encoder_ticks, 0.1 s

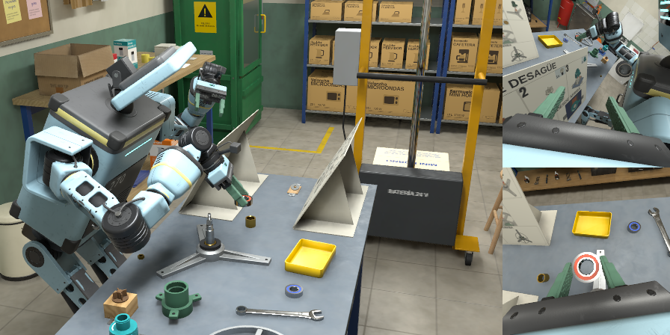R joints 103 34 -57 118 -124 97 54, 551 -117 184, 59 17 -79, 27 -96 0, 50. L joints 23 63 59 132 -42 89 -2, 282 315 301, 27 -85 -45, -86 -43 28, 77. Torso joints 385. Base. Camera 1028 -1528 847, -29 89 -36, 95 30 0
3225,2432,1404,3392,637,3157,2663,50,2305,2765,2723,3554,1576,3060,2023,77,385,0,0,2048

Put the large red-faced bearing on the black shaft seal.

3226,2431,1403,3390,637,3157,2663,37,2305,2765,2723,3554,1575,3059,2023,77,385,-5,-4,1995
